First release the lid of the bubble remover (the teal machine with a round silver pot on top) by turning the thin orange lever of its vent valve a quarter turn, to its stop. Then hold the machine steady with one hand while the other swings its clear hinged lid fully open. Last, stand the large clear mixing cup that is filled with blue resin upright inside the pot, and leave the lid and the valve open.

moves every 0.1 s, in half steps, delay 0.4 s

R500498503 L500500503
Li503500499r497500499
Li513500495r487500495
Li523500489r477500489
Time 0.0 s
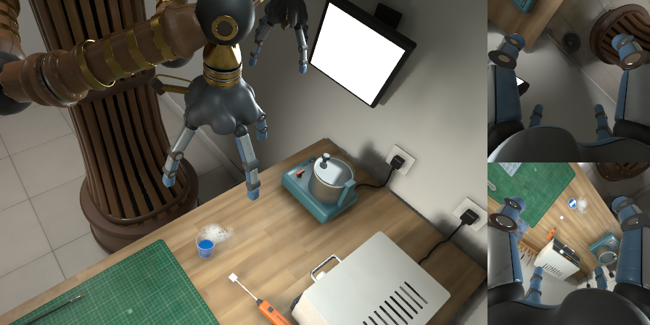C549 R496630367500600500580500560196t500390679i609500679m500609679r391500679e401600378 L542653506500600500420500441195t500610679i610500679m500390679r390500679e465617447

Li529500483r471500483
Li523500484r477500484
Li512500490r488500490
Li505500495r495500495
Li505500496r495500496
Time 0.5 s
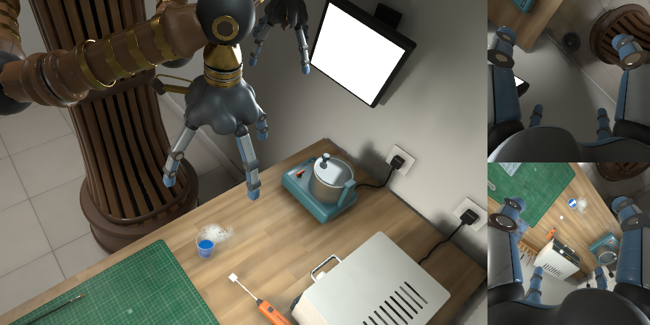C549 R497630367500600500580500560196t500390679i609500679m500609679r391500679e401600378 L542653506500600500420500441195t500610679i632500668m500390679r368500668e465617447

Li505500495m500501500r495500495
R501506507502502499500t500506500i494500500m500494500r506500500e500498500 L493502498499500498500t500494500m500506500e488486497
R505516514505506496500t500512500i489500500m500489500r511500500e495494496 L485508491t500488500m500512500e466468489
R510530520508510494500t500511500i489500500m500489500r511500500e488494494 L475518481496500495500t500488500m500512500e442454487
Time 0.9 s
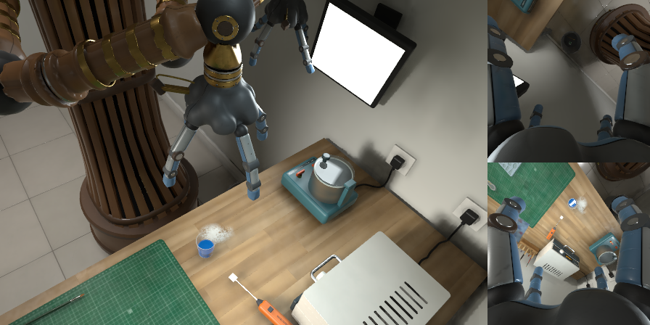C549 R497630367500600500580500560196t500390679i609500679m500609679r391500679e401600378 L542653506500600500420500441195t500610679i641500662m500390679r359500662e465617447

R515546529514514492500t500508500i489500500m500489500r511500500e482500493 L468528469495502491500t500491500m500511500e416442489
R519562538519518488500t500506500i489500500m500489500r511500500e479514496 L472538454493502488500t500494500m500511500e404442493
R523574543522522486500t500505500i489500500m500489500r511500500e482544503 L482550441491502485500t500496500m500511500e402478505
R527580545523524484500t500506500i489500500m500489500r511500500e486572511 L500556434489502483500t500495500m500504500
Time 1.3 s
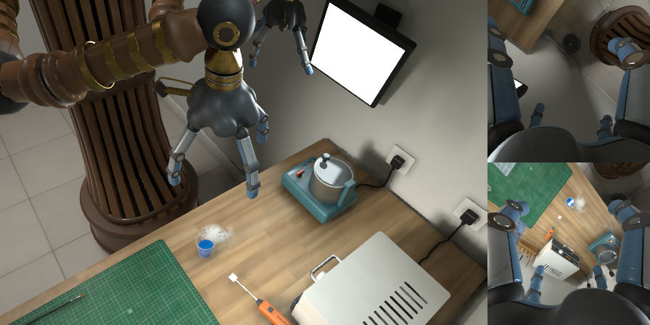C549 R498634370502600503583497556178t500401679i599500679m500599679r401500679e399599377 L539655503501600498420500441177t500598679i640500662m500402679r360500662e458611444

R532582548523524484500t500507500i489500500m500489500r511500500e489586519 L520556434488502481500t500493500m500504500
R534582550523526484500t500508500i489500500m500489500r511500500e489586521 L534554436487502480500t500501500i505500495m500505500
R532582551523526484500t500508500i489500500m500489500r511500500 L541552438488502481500t500493501i503500498m500519500r497500498
R529582551522524486500t500508500i489500500m500489500r511500500 L545550440487502483500t500499500i506500495m500500499r494500495
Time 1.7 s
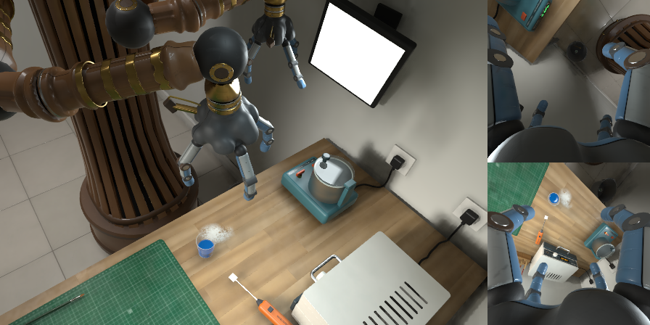C549 R503647378511598515589484543160t500408679i587500679m500587679r413500679e396603376 L535664493510599493419504441159t500592679i640500662m500413679r360500663e443604444

R528582549522524486500t500509500i489500500m500489500r511500500 L548548440487502483500m500497500
R528582549523524484500t500509500i488500500m500488500r512500500 L550548441488502481500t500500499m500491500
R528582549523524484500t500509500i488500500m500488500r512500500e479586544 L549550439487504480500e495538514
R528582549521524484500t500510500i488500500m500488500r512500500e478582547 L548550440487504480500
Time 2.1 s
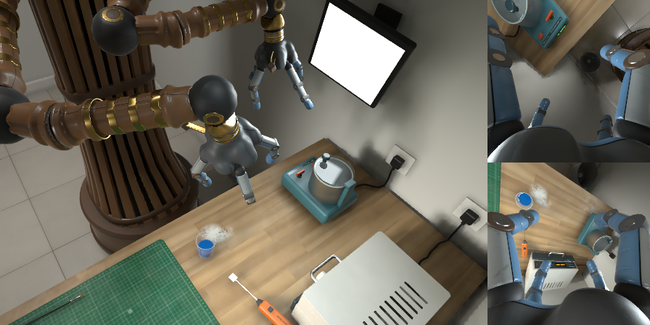C549 R510665388525593529592469522137t500418679i574500679m500574679r426500679e392621381 L544676478523596485419510442143t500586680i641500662m500424679r359500662e432611447

R528582549521524484500t500512500i487500500m500487500r513500500e482582555 L546550442488502481500t500499500
R525576546520524487500t500512500i487500500m500487500r513500500e486584564 L540546447488502484500e497558525
R523566540519522488500t500512500i487500500m500487500r513500500e491574563 L532540453489502486500e496560528
R517550532513516490500t500513500i487500500m500487500r513500500 L524530466493502488500
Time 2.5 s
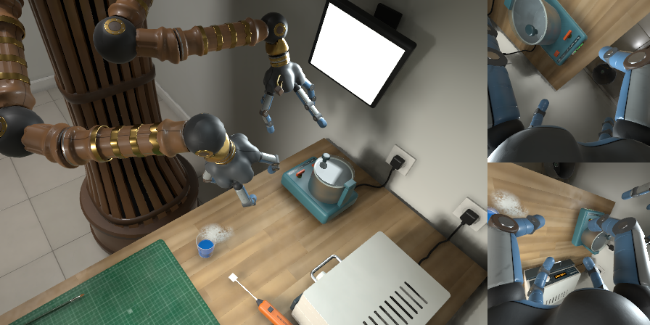C549 R518685400542582539590456496108t500431679i558500679m500558679r442500679e387645392 L556688462536590475420516442150t500585679i646500658m500416679r354500658e431621451

R510534523508510494500t500513499i487500499m500487499r513500499 L516520478494502492500
R505518514505506496500t500513499i488500499m500488499r512500499 L509510488496500495500
R502506506t500513500i494500500m500494500r506500500 L503504498
Rt500512500i496500500m500496500r504500500
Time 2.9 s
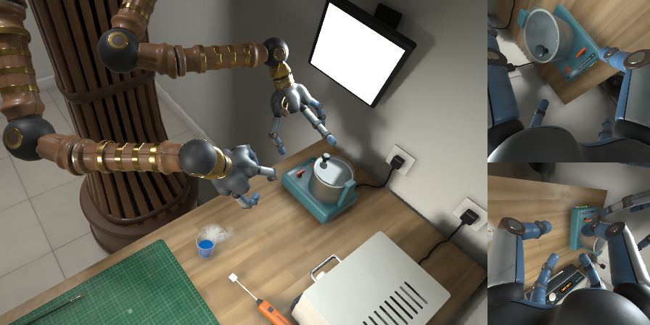C549 R523698408553573542584451478080t500445679i545500679m500545679r455500679e385658402 L563697452543585470421519442149t500585679i646500658m500416679r354500658e430629455

Rt500502500
Rt500505498i488500496m500488496r512500496
Rt500503500i499500500m500499500r501500500
Rt500503499i497500498m500497498r503500498
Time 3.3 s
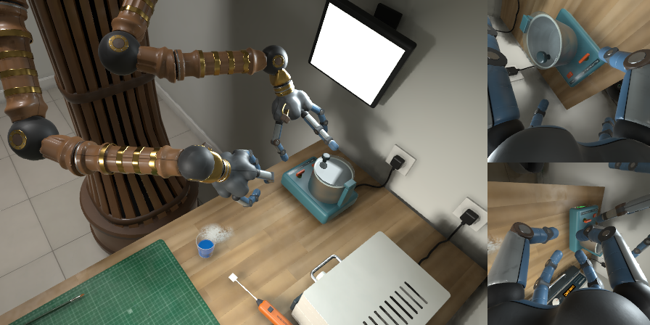C549 R524701410557571542582450473049t500464679i532500679m500532679r468500679e383663406 L564699449546583468422521441149t500585679i646500658m500416679r354500658e429632456

Rt500508497i491500496m500491496r509500496
Rt500499500i503500501m500503501r497500501
Rt500502500i498500500m500498500r502500500
Rt500505499i495500498m500495498r505500498
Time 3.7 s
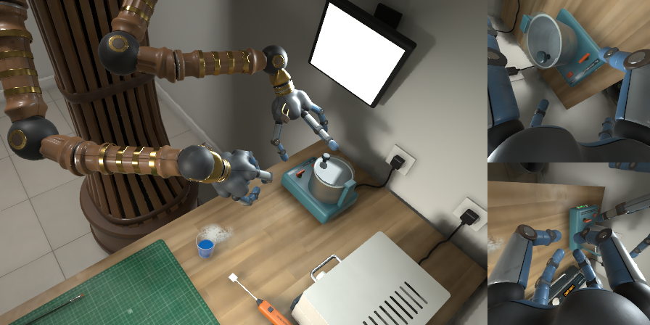C549 R524701410557571542582450473040t500468678i527500678m500527678r473500678e383663406 L564699449546583468422521441149t500585679i646500658m500416679r354500658e429632456

R499498506t500500502i505500502m500505502r495500502 L501498504
hold
Rt500496502
hold
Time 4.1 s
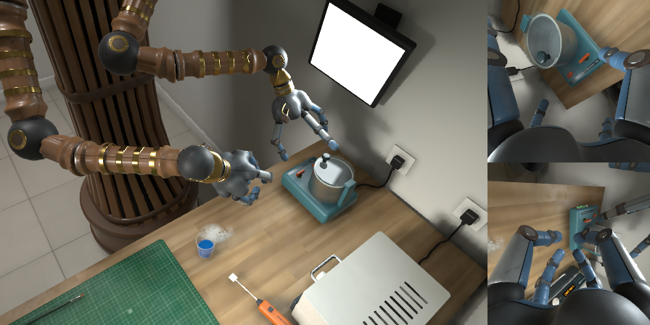C549 R524701410557571542582450473035t500470677i525500677m500525677r475500677e383663406 L564699449546583468422521441149t500585679i646500658m500416679r354500658e429632456

R500498503
L502500503
L506510505500502497500
L512526509502502493500
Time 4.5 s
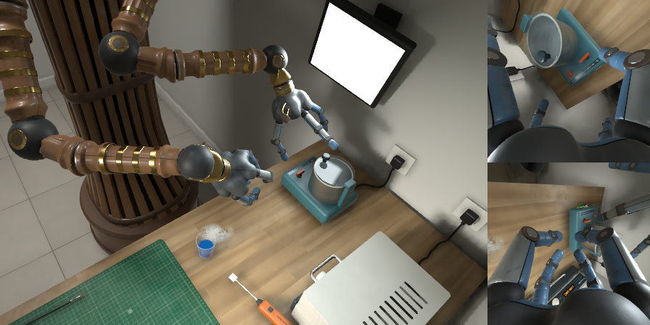C549 R524701410557571542582450473041t500469679i530500679m500530679r470500679e383663406 L565699450546583468422521441149t500585679i646500658m500416679r354500658e430632456

L521544514507500489500
L528554514509500488500
L533554507509502488500
L533546500507502489500
L525526490502500493500
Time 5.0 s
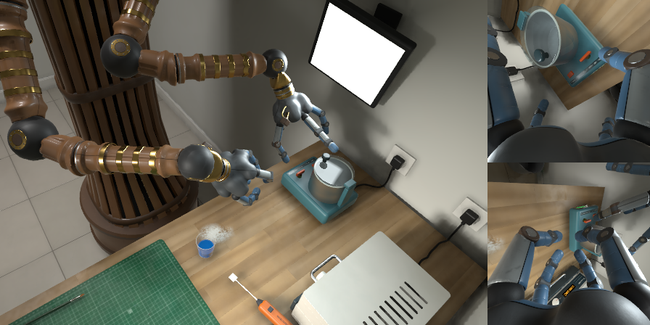C549 R524701410557571542582450473041t500469679i530500679m500530679r470500679e383663406 L568704451549582470422526443149t500585679i646500658m500416679r354500658e430637459

L518508484
L513500480
L508498478
L513498480
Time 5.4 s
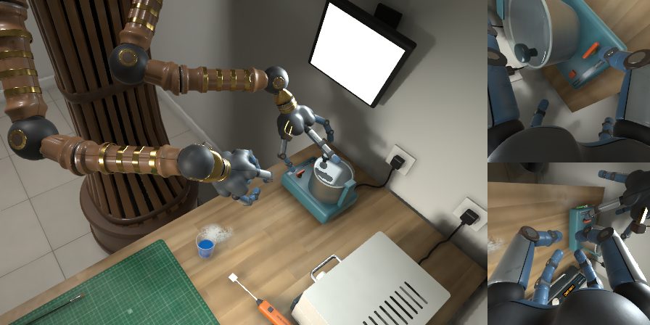C549 R524701410557571542582450473041t500469679i530500679m500530679r470500679e383663406 L574714451554580474424534445149t500585679i646500658m500416679r354500658e433644463

L518498484
R501498502 L519498493
L517498499
L514498505t500497500
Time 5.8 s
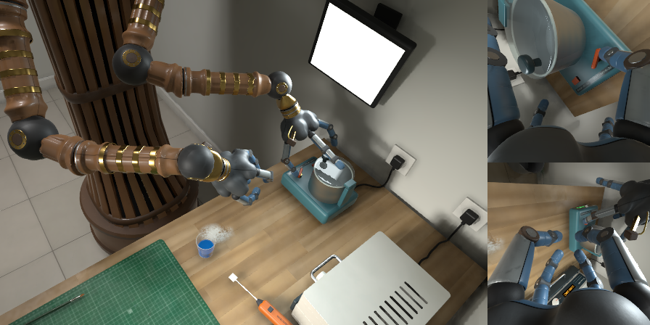C549 R524701411557571542582450473041t500469679i530500679m500530679r470500679e383663406 L577714447554580474423534445150t500586679i646500658m500416679r354500658e436644462

L512496509t500496500
hold
Lt500494501
Lt500492501
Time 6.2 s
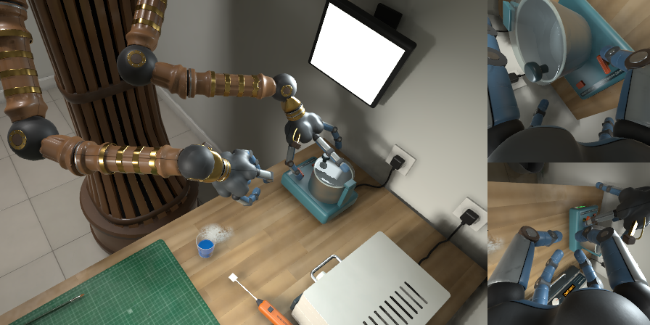C549 R524701410557571542582450473041t500469679i530500679m500530679r470500679e383663406 L580714445554580474423533445152t500588679i646500658m500416679r354500658e438643461

L504498505t500491501
R502500503 L502498503t500495501m500503500
R509506508 L492494496t500493501i499500500m500505500r501500500
R519512515 L486488485500498500500t500487501i497500503m500515500r503500503
R532522526 L494482469497498510500t500481500i493500506m500524499r507500506
R546530533 L506476455494498522500i492500506r508500506e556436452
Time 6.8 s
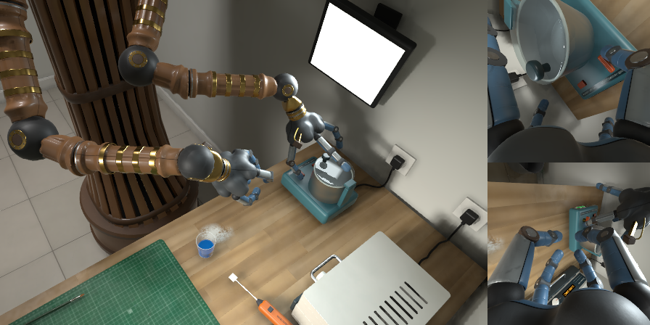C549 R524701410557571542582450473041t500469679i530500679m500530679r470500679e383663406 L580714445554580473423533445153t500588679i646500658m500416679r354500658e439644461

R558538539 L521472448490498530500t500507499i503500497m500488500r497500497
R564544544 L528468448490498533500
R567546547 L526470455492498532500
R564546547e562488521 L522472463494500525500t500503500
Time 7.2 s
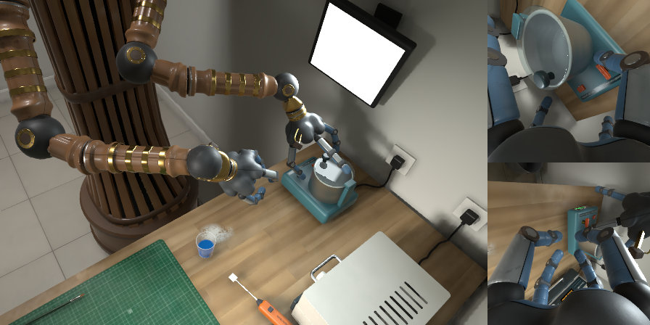C549 R531706415556571543583450473041t500469679i530500679m500530679r470500679e390662408 L579711439548583472422526443112t500570679i639500663m500438678r360500663e442636456

R556544543e557488522 L515478473493500518500
R547542537e552490525 L508484484496500511500
R534536527e542492521 L501492494498500504500
R523528520e531492517 L499496498498500501500
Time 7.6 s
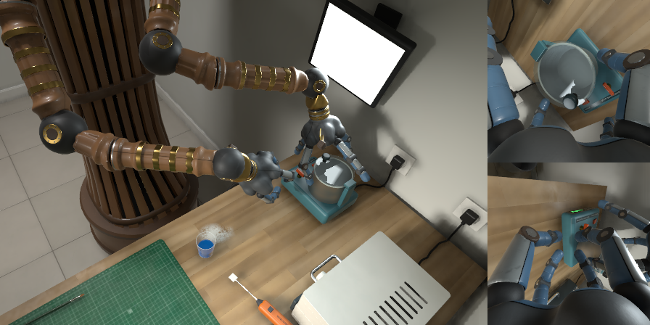C549 R546716424556571543583451473041t500469679i530500679m500530679r470500679e403661412 L584705428530590468419505441143t500582679i645500658m500419679r354500658e461622448

R515520513499502498500
R510512510
R504506505
hold
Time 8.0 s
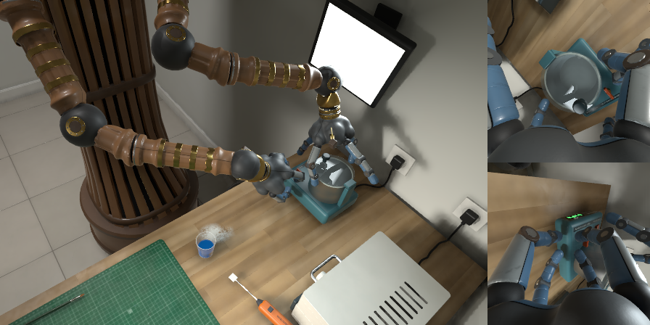C549 R554725431556571543583450473041t500469679i530500679m500530679r470500679e412659417 L585704426525591466419500441144t500582679i646500658m500418679r354500658e465619447

hold
hold
hold
hold
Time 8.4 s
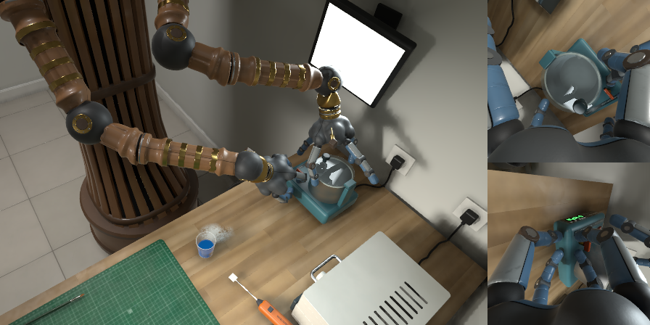C549 R556727432557571542582450473041t500469679i530500679m500530679r470500679e414659418 L586704426525591466419500441144t500582679i646500658m500418679r354500658e465619447

R496496501 L496498501
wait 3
Rt500503500i497500500m500497500r503500500 Lt500495500m500503500
Rt500509500i491500500m500491500r509500500 Lt500489500m500509500
Rt500512500i488500500m500488500r512500500 Lt500488500m500512500
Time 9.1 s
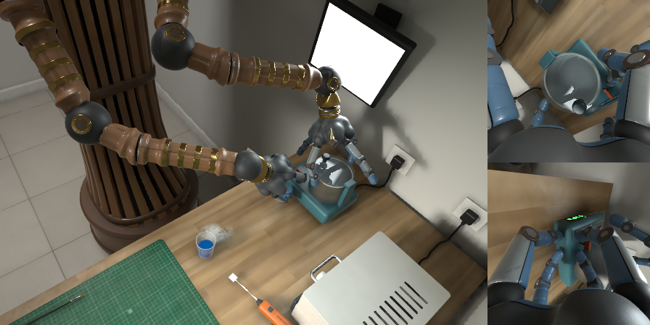C549 R555727432557571542582450473041t500469679i530500679m500530679r470500679e413659418 L585704426525591466419500441144t500582679i646500658m500418679r354500658e465619447

Rt500507500i494500500m500494500r506500500 Lt500501500i500500501m500502500r500500501
Rt500500498i496500497m499496497r504501497 Lt500497500i496500504m500507500r504500504
Rt500499497i495499495m499496495r505501495 Lt500494499i493500506m500512499r507500506
Ri496499496m499496496r504501496 Lt500492499i491500508m500513499r509500508
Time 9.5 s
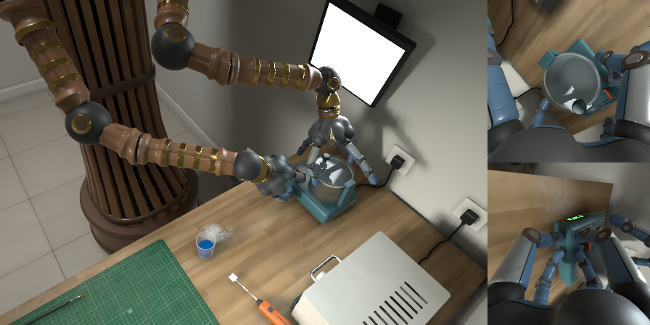C549 R555727432557571542582450473028t500477679i525500680m501525680r475499680e413659418 L585704426525591466419500441127t500572679i646500658m500425679r354500658e465619447

Lt500491499i492500507m500515498r508500507
Li492500506r508500506
Li492500505r508500505
hold
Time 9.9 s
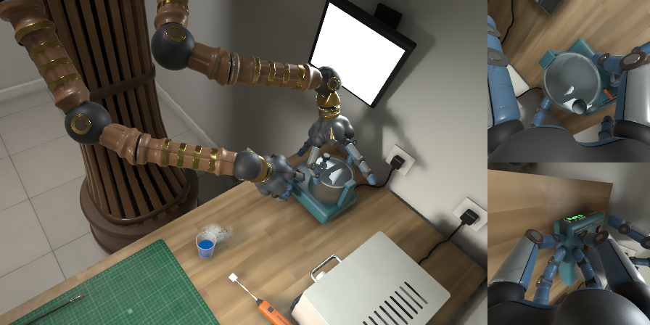C549 R555727432557571542582450473022t500479676i520501676m501520676r480499676e413659418 L585704426525591466419500441123t500571679i640500663m500427679r360500663e465619447

Li499500500r501500500
hold
hold
hold
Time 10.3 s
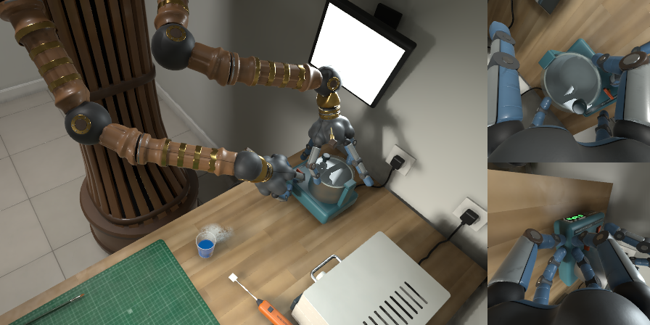C549 R555727432557571542582450473022t500479676i520501676m501520676r480499676e413659418 L585704426525591466419500441123t500570679i628500672m500428679r372500672e465619447

hold
hold
hold
Ri499499500
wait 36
L498484501
L500470500501498502500
L504454495
L507444487503500500500e515466491
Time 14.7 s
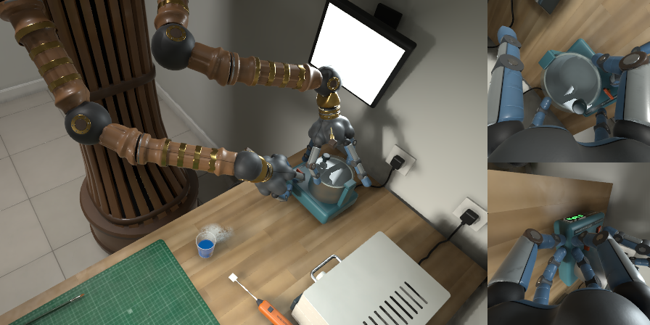C549 R555726432557571542582450473022t500479676i520501676m501520676r480499676e413659418 L585704426525591466419500441123t500570679i623500675m500427679r377500675e465619447

L513442477503500500500
L520446470502500503500
L526454462
L528464458503500500500
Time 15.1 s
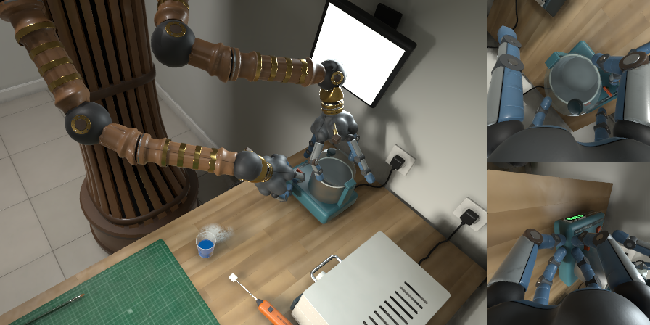C549 R555726432557571542582450473021t500479676i519501676m501520676r480499676e413659418 L586695424524591467419500441123t500570679i623500675m499428679r377500675e466614446

L527476459503500500500
L525486463
L518492471500500500500e532490503
L513496480
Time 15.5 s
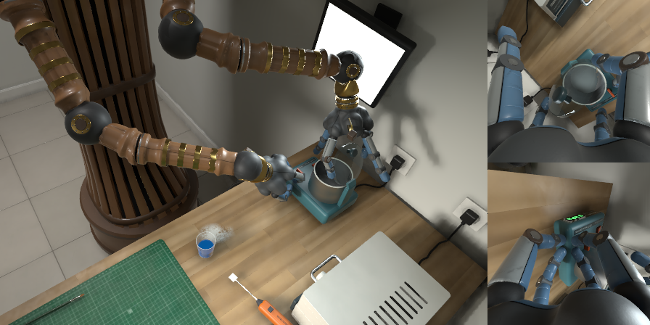C549 R555726432557571542582450473021t500479676i519501676m501520676r480499676e413659418 L592686416523592469419500441122t500570679i623500675m499428679r377500675e472609445

L509498483
L507498487
L504498492
Li506500496m503514499r494500496
